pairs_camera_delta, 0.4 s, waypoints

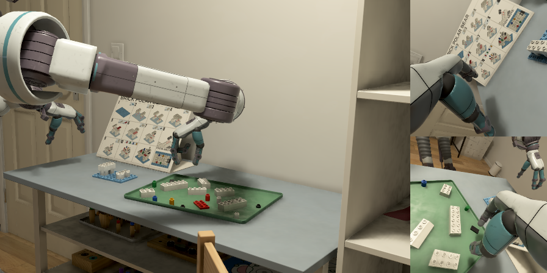R -69 86 1935, -3 98 21, -100 -2 -6, 26, tips 21 26 153, 22 90 154, 9 54 93. L -551 -8 2091, -13 76 64, -76 34 -56, 119, tips 22 14 152, 30 -130 154, 6 -130 154. Camera 567, 3 -98 -20

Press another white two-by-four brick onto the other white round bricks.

R: position x=+58 y=+27 z=-13 rotation rx=-0.3 ry=-10.8 rz=-2.7 grip=+1 thumb thumb_x=+0 thumb_y=+0 thumb_z=+0 index index_x=+0 index_y=+0 index_z=+0 middle middle_x=+0 middle_y=+0 middle_z=+0 | L: position x=+0 y=+0 z=+0
